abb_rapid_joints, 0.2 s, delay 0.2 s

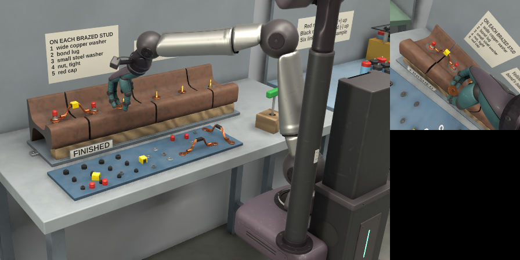R joints -16 19 20 81 -28 49 37, 562 269 953, 0 0 -100, 99 15 0, 24, tips 15 28 124, 24 67 125, 6 66 125, -10 41 61, -21 40 55. Torso joints 471. Base. Camera -711 1003 1539, 71 -57 -41, -61 -79 4
MoveAbsJ [-16.2,19.4,19.8,80.9,-27.8,48.8,36.8], vmax, fine, tool0;
g_MoveTo 24.0;
Set_thumb [15.0,27.6,124.5];
Set_index [23.8,66.7,125.3];
Set_middle [6.0,66.4,125.5];
Set_ring [-9.6,41.2,61.0];
Set_little [-20.9,40.0,55.1];
Set_torso [471.2];
Set_base [0.0,0.0,0.0];

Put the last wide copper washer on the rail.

MoveAbsJ [-6.2,16.2,16.1,81.6,-22.2,49.5,30.3], vmax, fine, tool0;
g_MoveTo 9.3;
Set_thumb [15.0,31.7,123.6];
Set_index [23.5,64.9,125.1];
Set_middle [6.0,65.3,124.4];
Set_ring [-9.7,41.4,60.8];
Set_little [-20.6,40.0,55.0];
Set_base [-0.2,0.0,0.0];
